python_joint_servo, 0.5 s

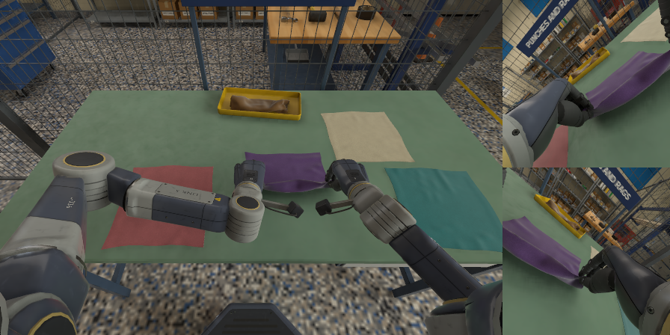R joints 93 47 -113 123 2 -50 46, 469 -228 925, 39 0 -92, 92 4 39, 0, tips 15 41 124, 22 52 126, 4 51 125, -13 47 122, -27 48 109. L joints 16 67 -109 108 3 -89 98, 470 -14 919, 38 0 -92, -92 10 -38, 0, tips 15 -39 125, 21 -50 126, 4 -48 124, -13 -47 122, -28 -49 109. Torso joints 597. Base. Head 0 52. Camera 108 -1 1451, 61 0 -79, 0 -100 0
right.servo_j([1.617, 0.816, -1.975, 2.144, 0.043, -0.872, 0.806])
right.gripper.move(0.000)
right.move_thumb(0.015, 0.041, 0.124)
right.move_index(0.022, 0.052, 0.126)
right.move_middle(0.004, 0.051, 0.125)
right.move_ring(-0.013, 0.047, 0.122)
right.move_little(-0.027, 0.048, 0.109)
left.servo_j([0.279, 1.177, -1.895, 1.881, 0.055, -1.545, 1.705])
left.gripper.move(0.000)
left.move_thumb(0.015, -0.039, 0.125)
left.move_index(0.021, -0.050, 0.126)
left.move_middle(0.004, -0.048, 0.124)
left.move_ring(-0.013, -0.047, 0.122)
left.move_little(-0.028, -0.049, 0.109)
torso.move(0.597)
base.move(0.000, 0.000, 0.000)
head.move(-0.001, 0.909)

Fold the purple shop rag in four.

right.servo_j([1.790, 0.878, -2.264, 2.158, -0.240, -0.739, 1.033])
right.move_thumb(0.019, 0.072, 0.108)
right.move_index(0.019, 0.032, 0.117)
right.move_middle(0.005, 0.043, 0.121)
right.move_ring(-0.013, 0.048, 0.122)
left.servo_j([0.258, 1.096, -2.014, 1.906, -0.076, -1.626, 1.800])
left.move_thumb(0.019, -0.071, 0.108)
left.move_index(0.019, -0.031, 0.117)
left.move_middle(0.005, -0.042, 0.121)
left.move_ring(-0.013, -0.048, 0.122)
left.move_little(-0.028, -0.050, 0.109)
